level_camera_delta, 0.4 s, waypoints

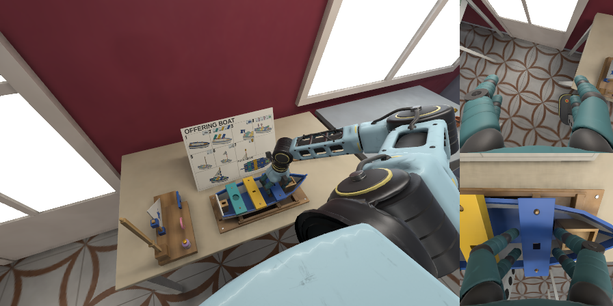R 184 662 385, 3 100 0, 94 -3 35, 52, tips 19 -34 131, 19 34 131, -19 34 131, -19 -34 131. L -568 261 -59, -37 89 28, 78 13 61, 112, tips 19 66 131, 19 -66 131, -19 -66 131, -19 66 131. Base. Camera 757, 0 76 65, 100 0 0

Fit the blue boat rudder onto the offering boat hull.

R480442496500500500476t500513500i500487500m500487500r500513500 L500500500 B500500500
